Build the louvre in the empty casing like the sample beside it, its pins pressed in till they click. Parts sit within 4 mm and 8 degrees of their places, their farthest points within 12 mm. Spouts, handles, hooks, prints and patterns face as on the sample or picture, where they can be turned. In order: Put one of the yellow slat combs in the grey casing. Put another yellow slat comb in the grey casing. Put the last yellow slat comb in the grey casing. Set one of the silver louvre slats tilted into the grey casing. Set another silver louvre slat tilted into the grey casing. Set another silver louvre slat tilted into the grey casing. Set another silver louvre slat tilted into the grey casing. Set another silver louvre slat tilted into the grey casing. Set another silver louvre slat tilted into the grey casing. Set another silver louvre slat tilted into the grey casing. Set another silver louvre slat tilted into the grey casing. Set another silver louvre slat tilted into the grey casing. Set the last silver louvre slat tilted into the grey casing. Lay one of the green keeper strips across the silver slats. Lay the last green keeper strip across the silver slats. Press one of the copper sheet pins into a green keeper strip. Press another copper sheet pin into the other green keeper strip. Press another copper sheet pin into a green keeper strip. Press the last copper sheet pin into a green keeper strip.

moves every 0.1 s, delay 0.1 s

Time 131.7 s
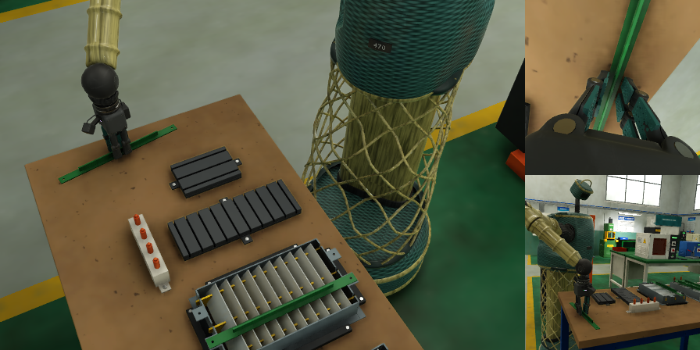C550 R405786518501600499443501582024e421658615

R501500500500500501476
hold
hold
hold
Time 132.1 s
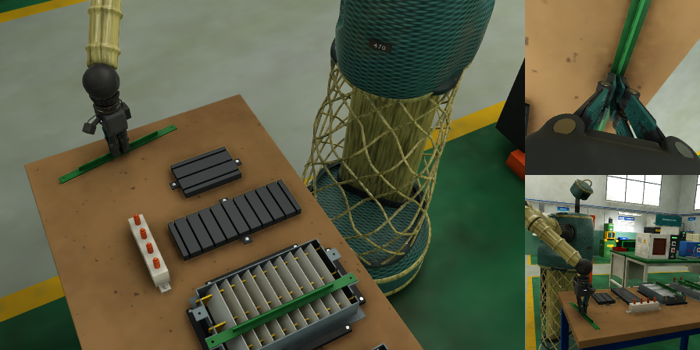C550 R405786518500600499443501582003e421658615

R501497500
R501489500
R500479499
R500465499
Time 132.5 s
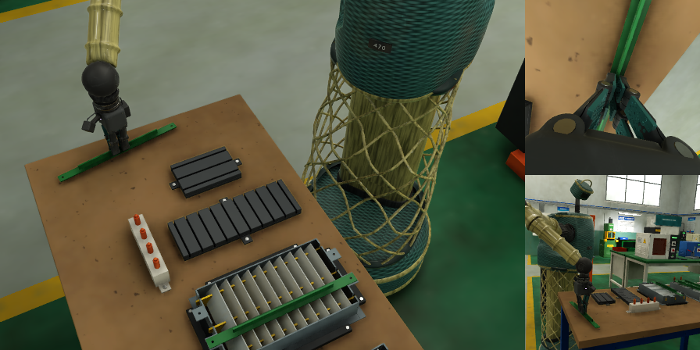C550 R405783518500600499443501582003e421657616

R502455497
R511457489501501500500
R521467478
R530481467501501500500
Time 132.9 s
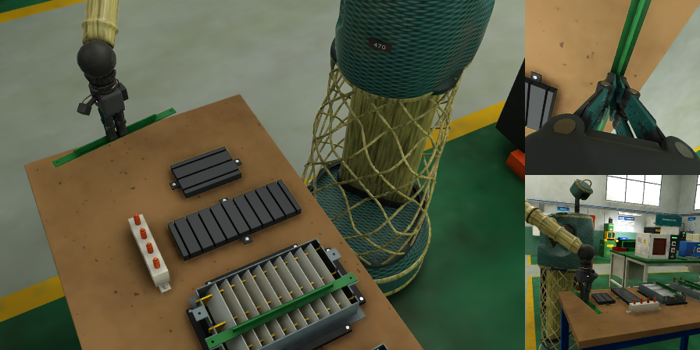C550 R408766515500600499444501583003e424652620

R536493461500502500500
R539499460500502500500
R539499460
R538500459499502499500
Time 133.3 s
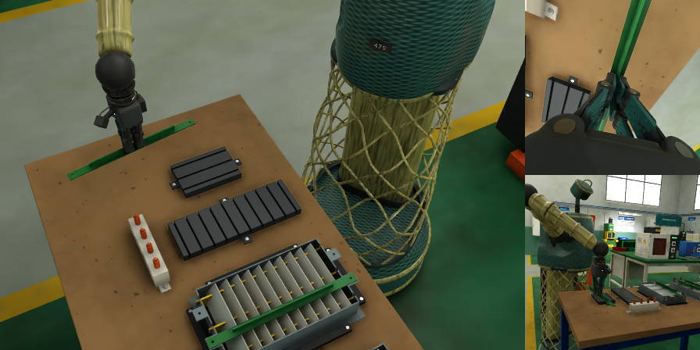C550 R423763498500600500446500584003e426643603

R537500459
R537499459499502500500
R538499459
R538499459499502500500
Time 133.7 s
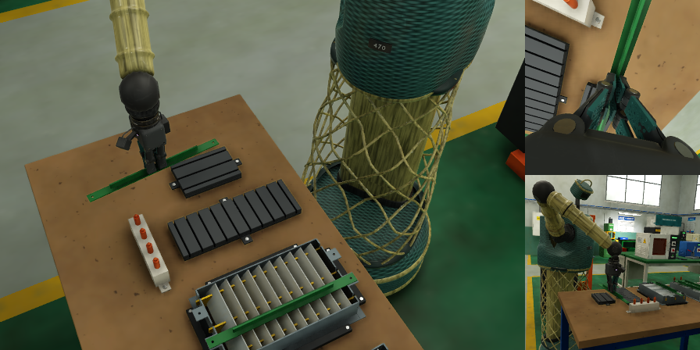C550 R440763480500600500448500585003e429637581

R538500460
R537500460500502500500
R537499459
R538499459499501500500
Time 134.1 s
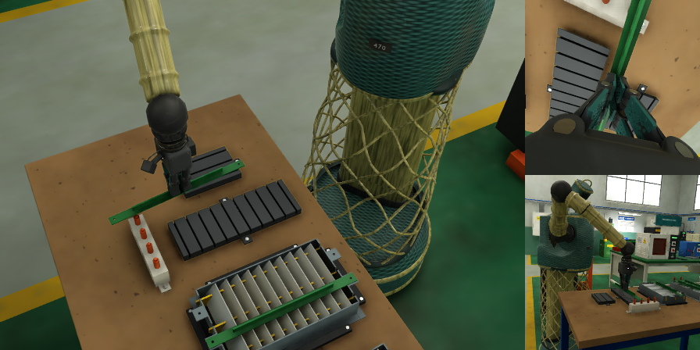C550 R456764462500600500450500587003e436634559

R537500460499502500500
R537500460
R537500459499502500500
R538499459
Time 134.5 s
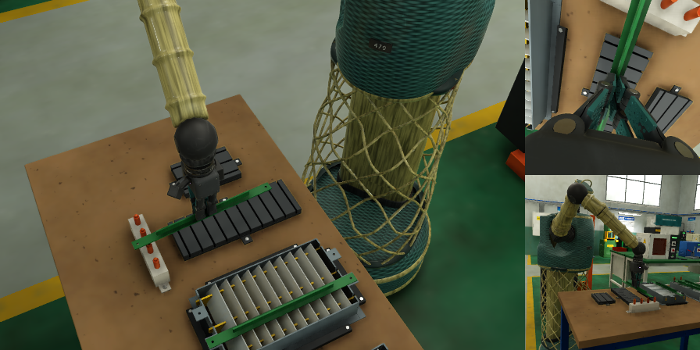C550 R472764444500600500452500588003e445634540

R538499460500501500500
R537499460500502499500
R537500460
R537500460499501500500
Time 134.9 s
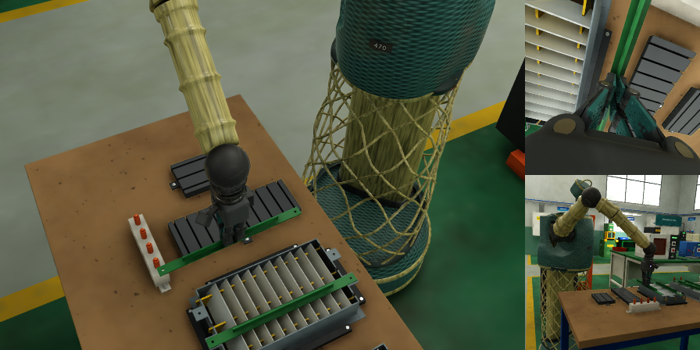C550 R489764427500600500455500589003e456637522

R537500460499502501500
R534505463
R529510468499501500500
R518515481
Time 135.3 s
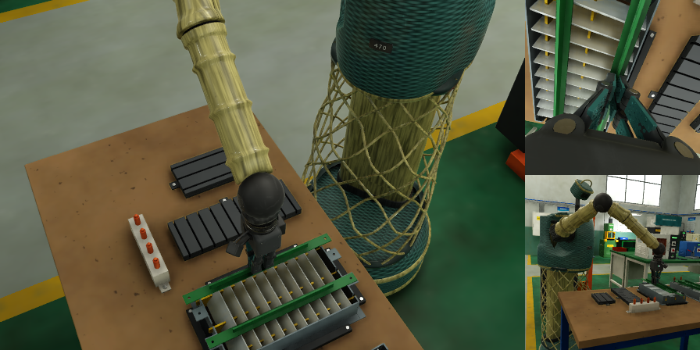C550 R505765410500600500456500590003e469642507

R507515493
R500509499
R499502500
hold
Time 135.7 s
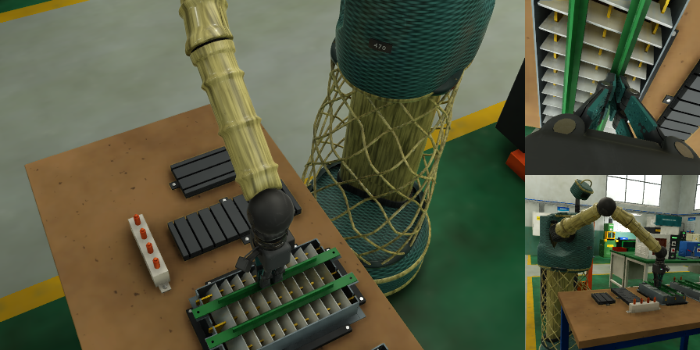C550 R508770406500600499457501590003e472647501

R501500501
hold
hold
R499499501
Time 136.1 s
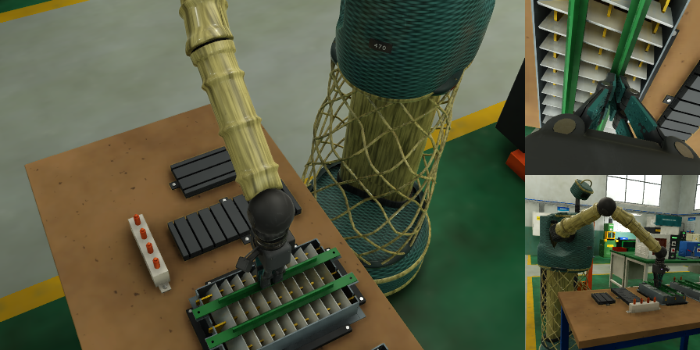C550 R508771406500600499457501590003e472647501

hold
hold
hold
R501501500
R502502501
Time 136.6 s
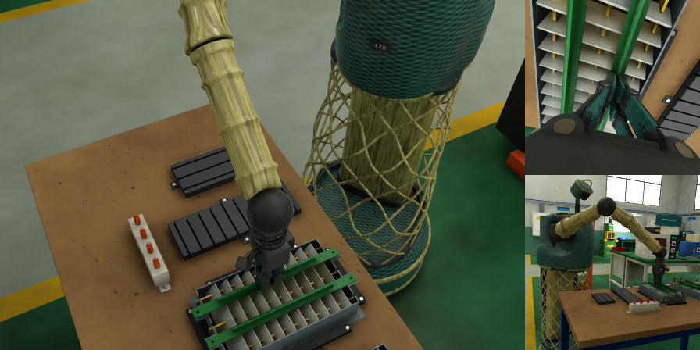C550 R507771406500600499457501590003e472647501

R502503501
R501503500
hold
hold
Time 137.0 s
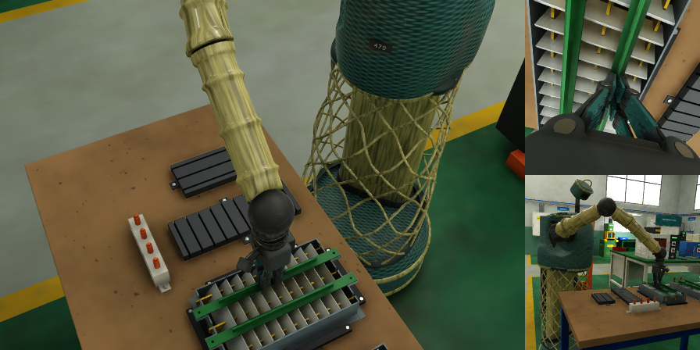C550 R508772406500600499457501590003e472648501

R500500500500500500510
R500500500500500500506
hold
hold
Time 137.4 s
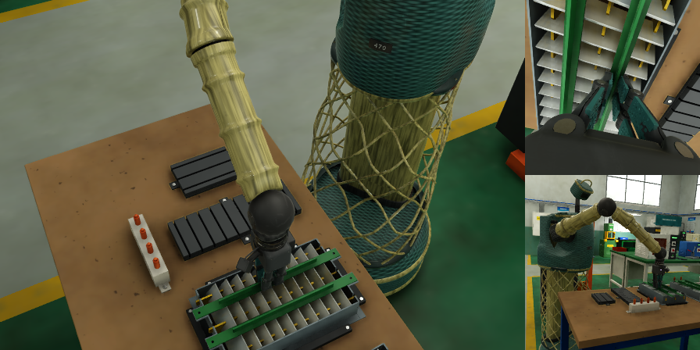C550 R508772406500600499457501590012e473648501

R500498500
R500491500
R498483501500499500500
R490480503500493500500
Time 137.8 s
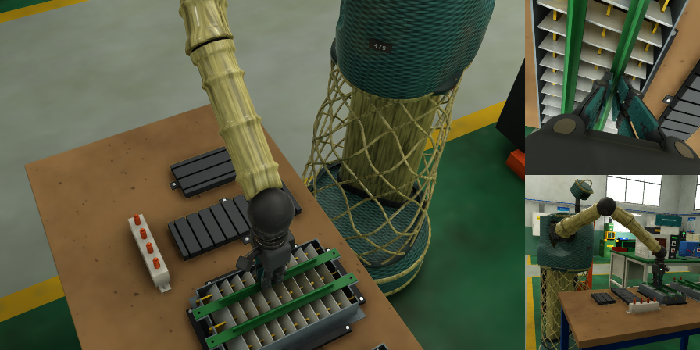C550 R508770406500600499457501590012e472647501

R481482504500486500503
R475490505500483500500e483500514
R474497505500482500500e483505512
R475500505500481500500e482507512
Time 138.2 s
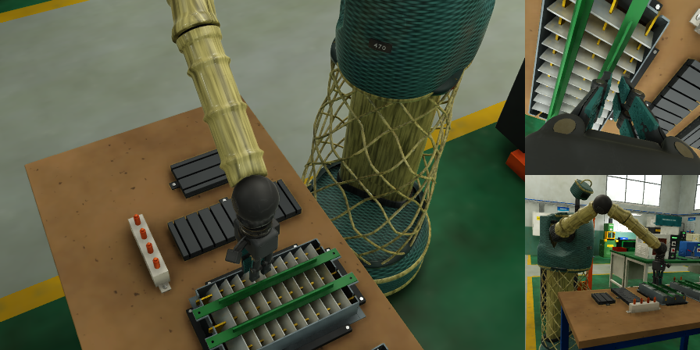C550 R499763408500600499439501579015e467645507

R474500505501481500500
R474500505501482500500
R474500505500482500503
R474500505500482500500
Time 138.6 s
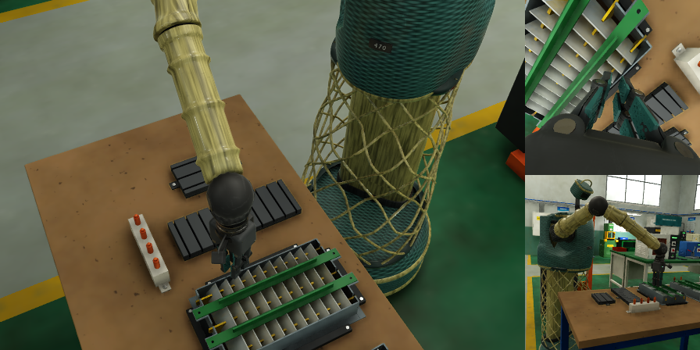C550 R488763410500600500419500559015e459649512

R474500505500481500504
R475500505500481500500
R474500505500482500500
R474500505500482500500
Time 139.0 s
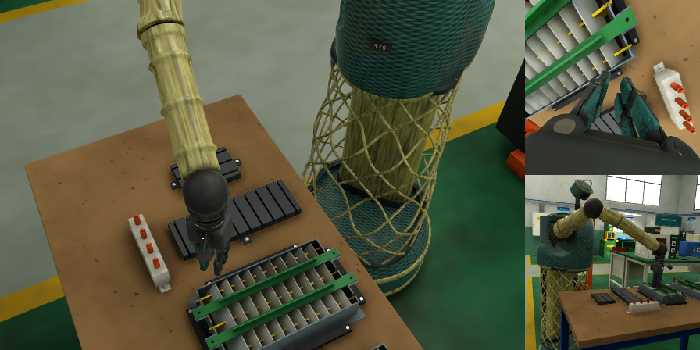C550 R476764413500600499406500533019e452652517

R475500505500482500503
R474500505500482501500
R474500505500481501500
R474499505500481500500
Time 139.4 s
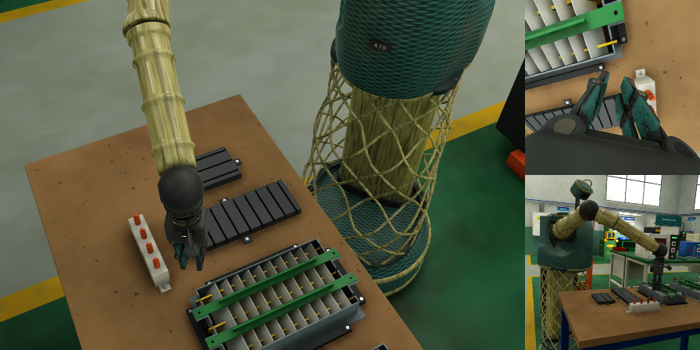C550 R464764415500600499400500506022e446656523

R474499505500482500500
R474500505500482500500
R476501505500482500503
R476502505499483500500
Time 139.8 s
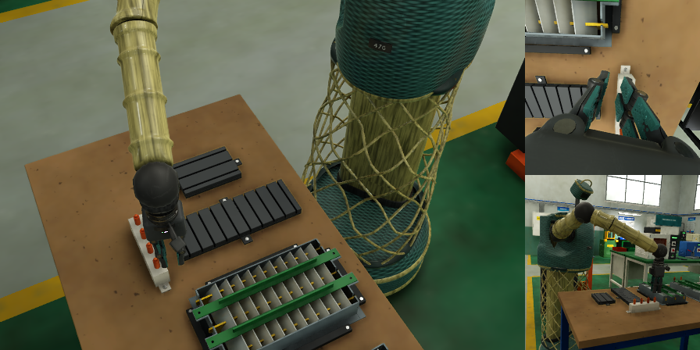C550 R453764417500600499402500478022e441660528

R478503504499484500500
R484506503500488500500
R491509502500493500500
R497507501
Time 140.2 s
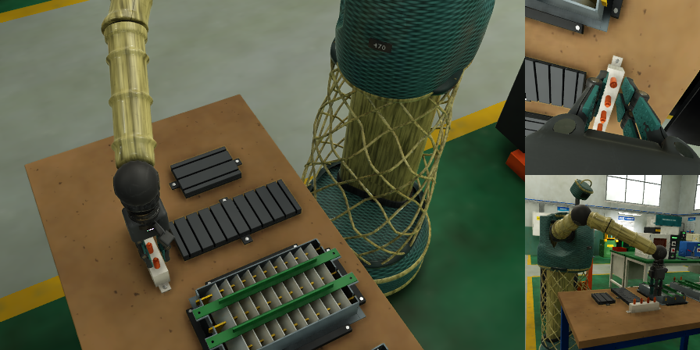C550 R444766419501600499409500458025e438664531

hold
R501498500500500501500
hold
R501501499
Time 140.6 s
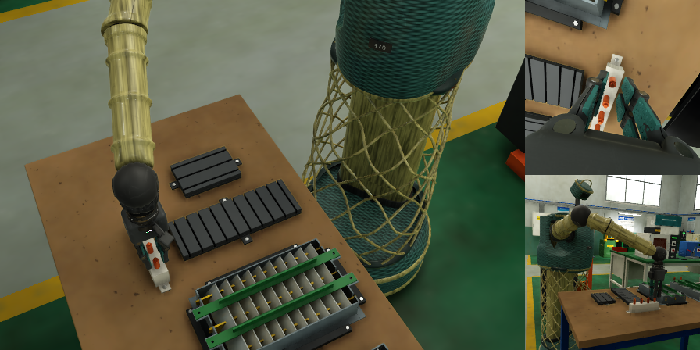C550 R444767419500600499410499457025e437665532

R501508499
R501515500
R501518500
R501517500501500500500
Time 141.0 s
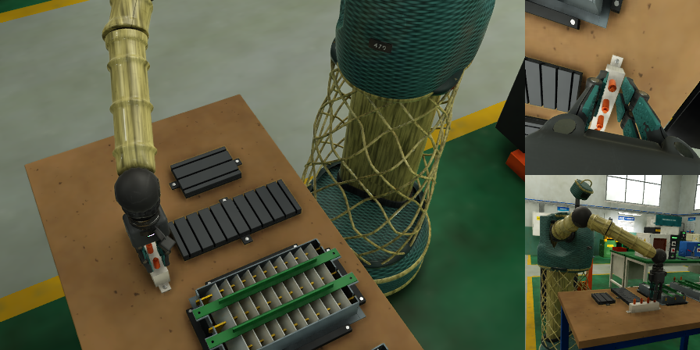C550 R444771419500600499410499457025e437666531

R501510500
hold
hold
R500499501500500500475
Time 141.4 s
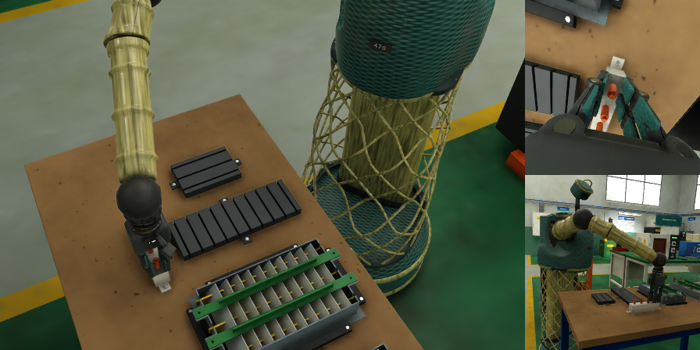C550 R444775419500600500410500457025e438669529

hold
hold
R501499500
R501498500
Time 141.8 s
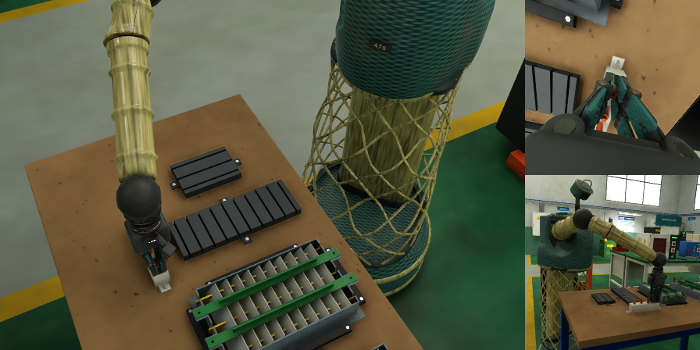C550 R444775419500600500410500457007e438669529

R501493500
R501487500
R501480500
R502475497
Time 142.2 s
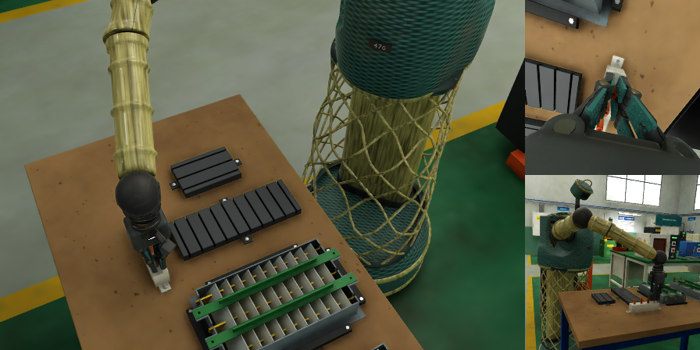C550 R444771419500600500410500457007e438668530

R511476486
R522480475
R529490466
R533497463
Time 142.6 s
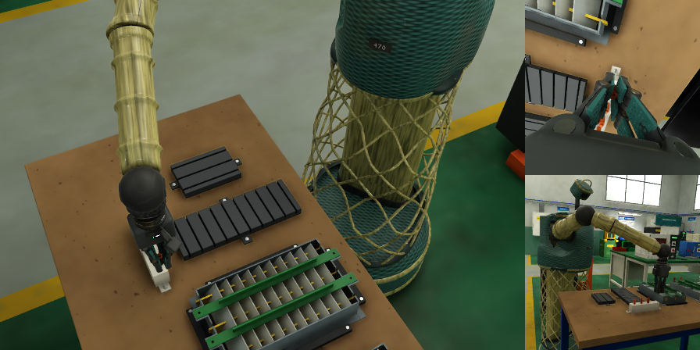C550 R450762411500600500410500457007e441664526

R533501462
R532502463
R530505466
R526508471
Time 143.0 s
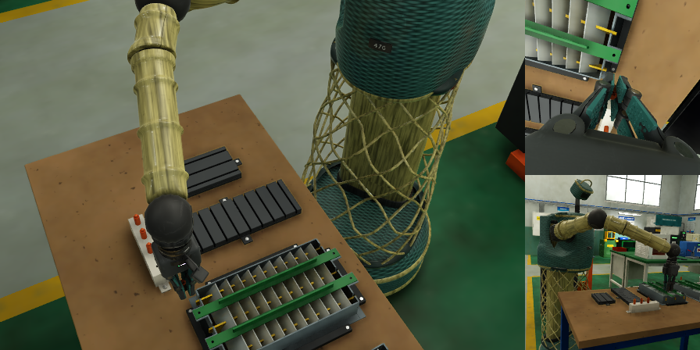C550 R464762395500600500410500457007e453667511

R516512482
R506512492
R501508499
R500502500
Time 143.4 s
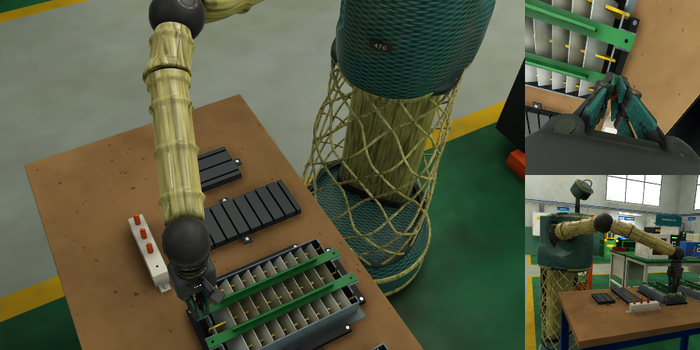C550 R470767388500600500410500457007e460672502

hold
hold
R500502500
R500504500499500500500
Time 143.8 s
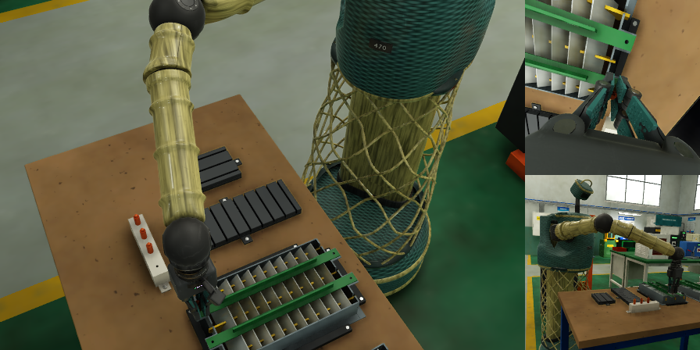C550 R470767388500600500410500457007e460673502

R500506500
R500507500
R501510500
R501515501
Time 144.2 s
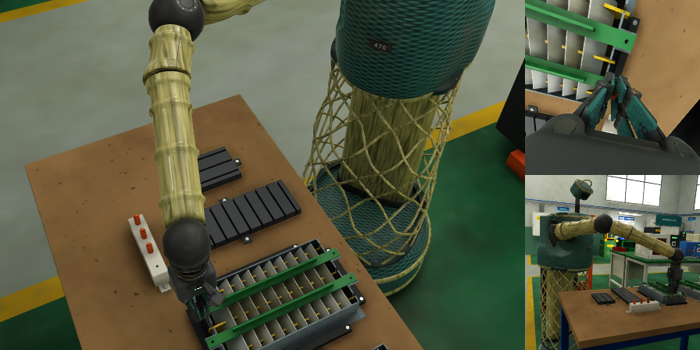C550 R470770388500600499410500457007e460674502

R500517500
R500519500
R500515500
hold
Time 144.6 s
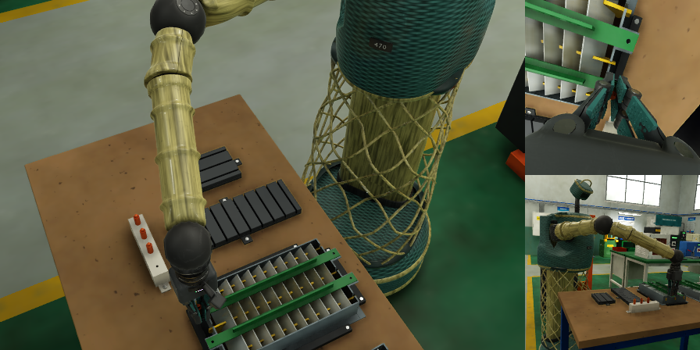C550 R470772388500600498410499457007e460675502

R500512500
R500508500
R500505500
R500502500
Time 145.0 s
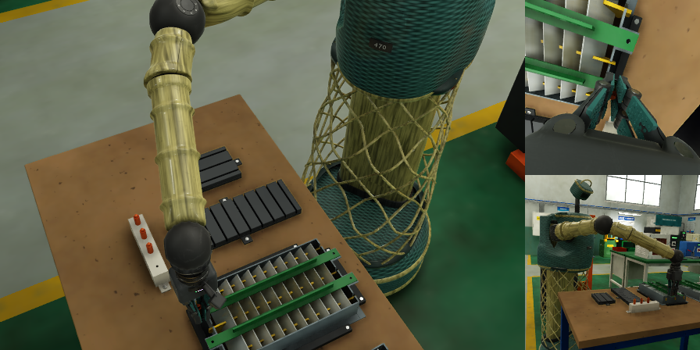C550 R470772388500600498410499457007e460675502

hold
hold
R500501500500500499515
hold
hold
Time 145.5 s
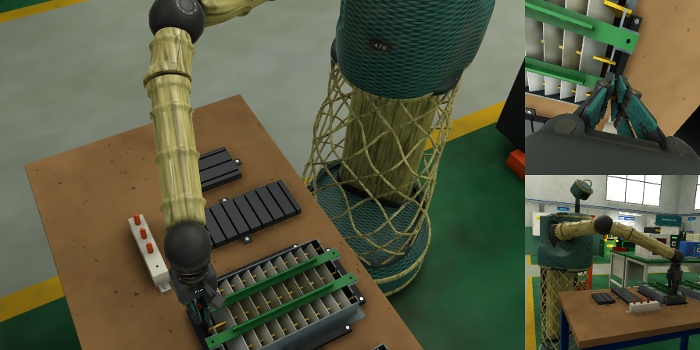C550 R470772388500600499410500457008e460675502

hold
R501495500
R500487500
R496478505e497483506
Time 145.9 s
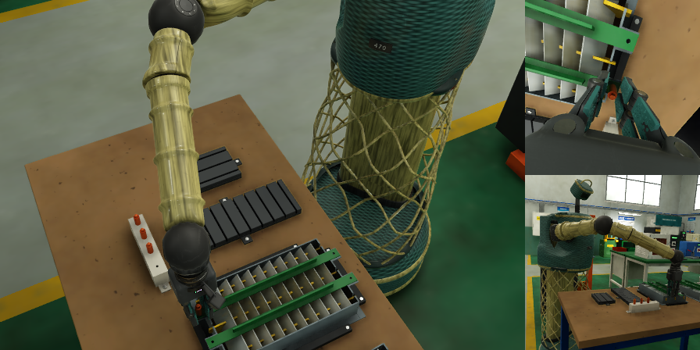C550 R470771388501600499410500457022e459675502

R490471514
R482474524
R474486535
R468496541501500500503
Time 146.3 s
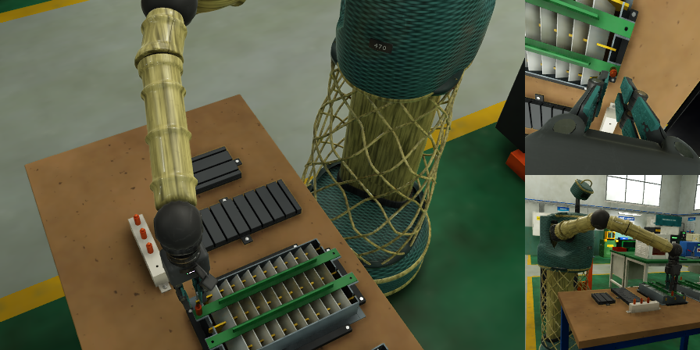C550 R466761394501600498410500457022e455666509

R467499542
R468500542
R469500542
R470503540
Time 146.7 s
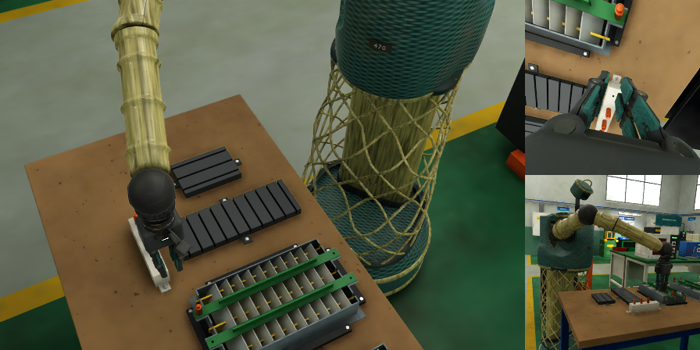C550 R452760412500600499410500457022e442662526

R472509537
R480513528500500501500
R490515515
R497512505
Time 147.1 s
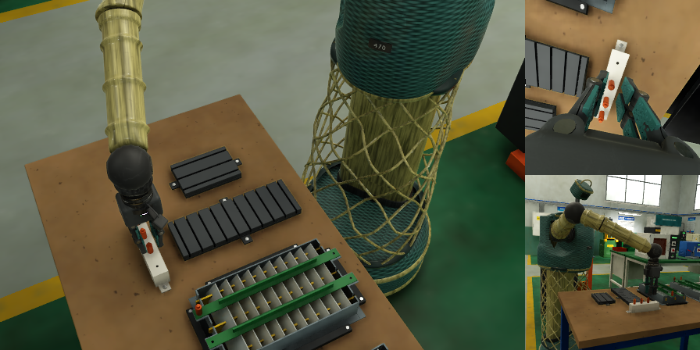C550 R440763428500600498410499457025e433662540

R500506501501500500500
hold
hold
hold
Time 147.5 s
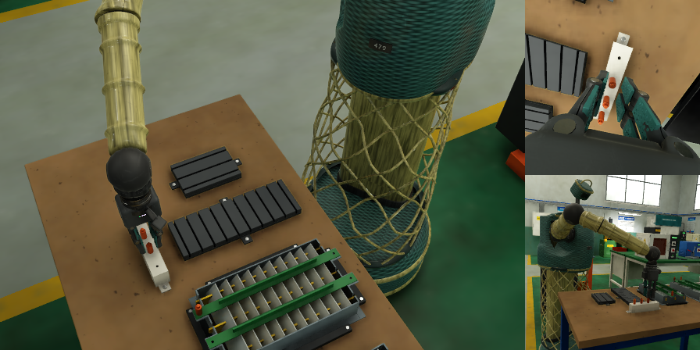C550 R439767429500600499410499457025e433663541

R501500499
hold
R501500499
R501499499
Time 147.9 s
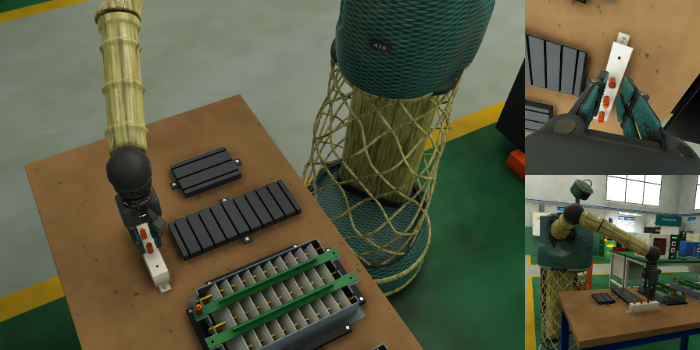C550 R439767429500600499410499457025e433663541

hold
hold
R501508500
R501517500
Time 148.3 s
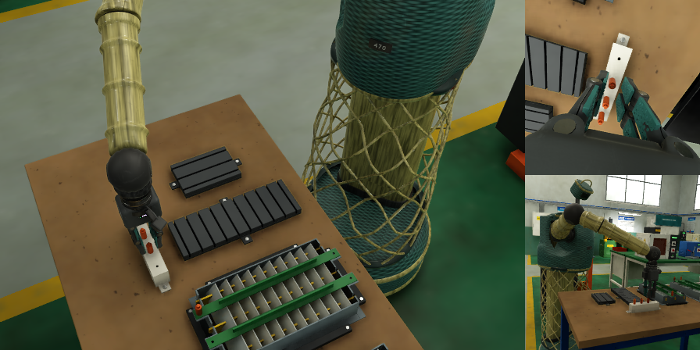C550 R439767429500600499410499457025e433663540

R500520500
R500516500
R501509501
hold
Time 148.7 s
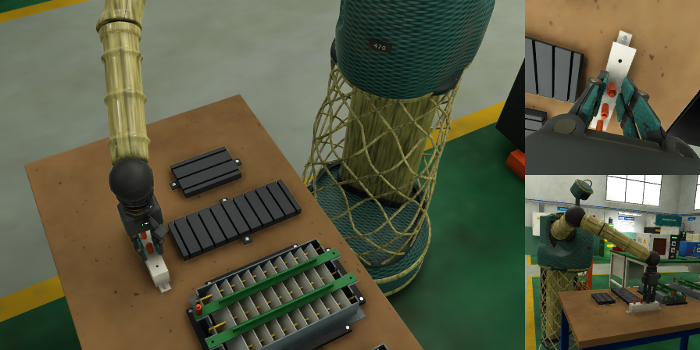C550 R439774429500600499410499457025e433667539

hold
R500499500500500500475
R500500500
hold
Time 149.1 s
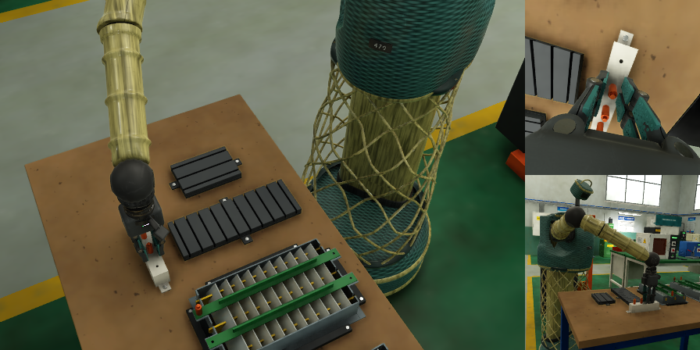C550 R439775429500600499410499457023e433667539

hold
R501499499
R501493499
R501487500
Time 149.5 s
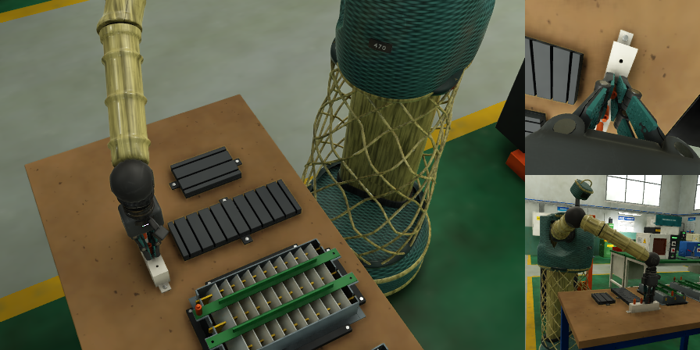C550 R439775429500600499410499457007e433667539

R501478500
R502472499
R507467491
R513467481
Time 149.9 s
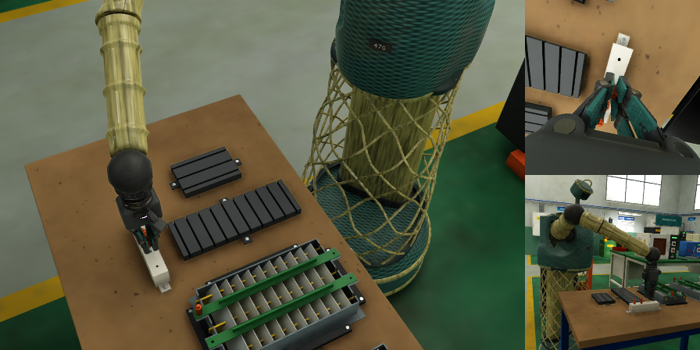C550 R439766428500600499410499457007e433663540

R521479469501499500500
R527494460
R530502457500500500500
R530502457
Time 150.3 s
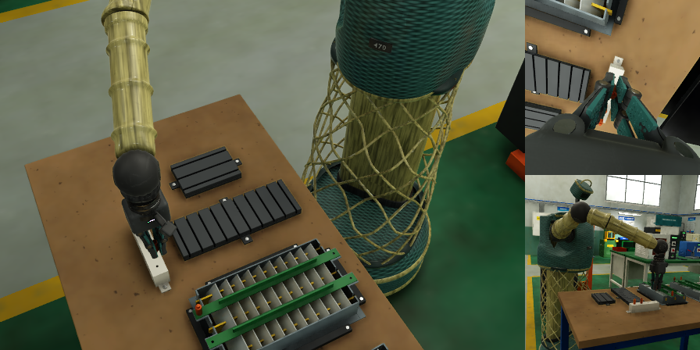C550 R448757416500600500410500456007e440661530

R529500458
R529500458
R530500457
R530501458
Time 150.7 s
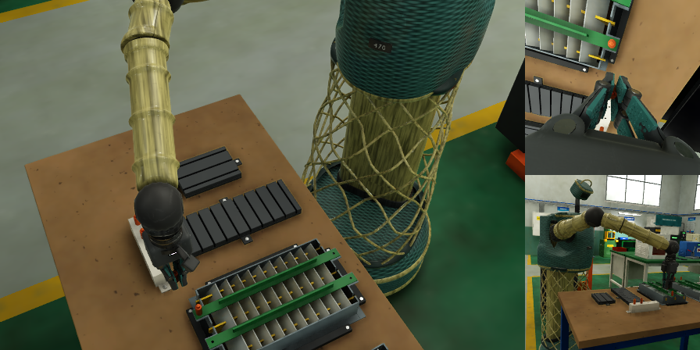C550 R460758397501600500410501456007e452665513

R529501458
R528503459
R524512465
R518521474
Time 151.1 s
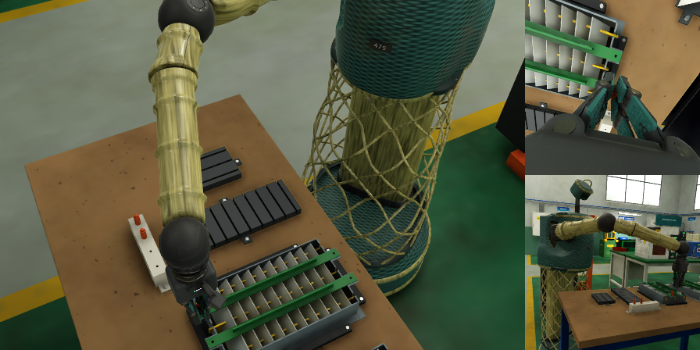C550 R473758379501600500410501456007e468673496

R509522486499500500500
R503517496
R499509500
hold
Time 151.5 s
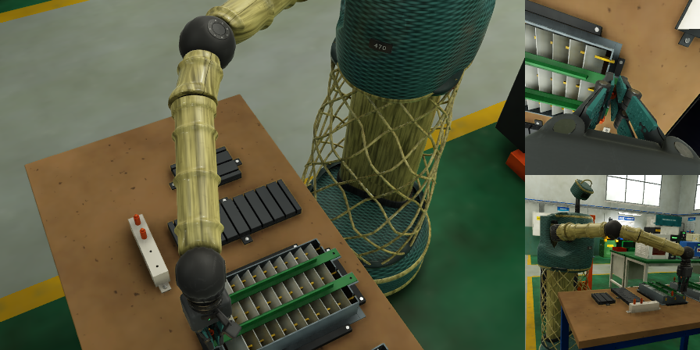C550 R478767371501600499410501456007e476681489

hold
hold
hold
hold
R500499501
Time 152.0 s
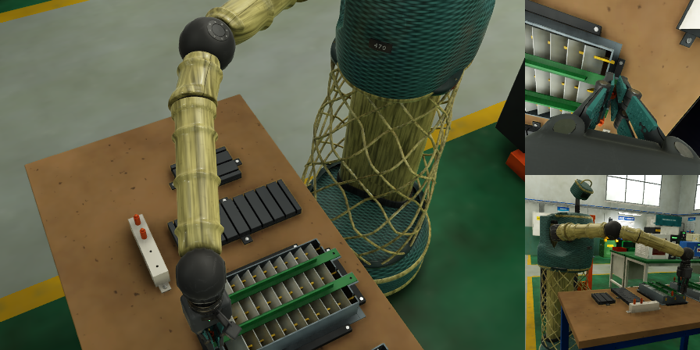C550 R478768371501600499410500456007e476681489

R500500502
hold
hold
hold
